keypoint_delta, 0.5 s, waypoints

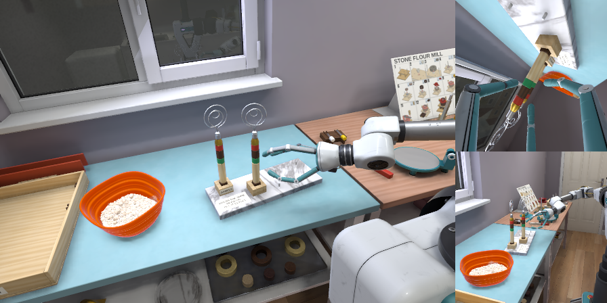R 95 474 679, -89 26 37, -38 0 -93, 60, tips 0 -37 199, 32 18 199, -32 18 199. Base. Camera 637, -4 53 84, 100 8 0

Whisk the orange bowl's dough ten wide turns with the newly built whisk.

R508562498493440505491440495t500500500i500500500m500500500 B500500500
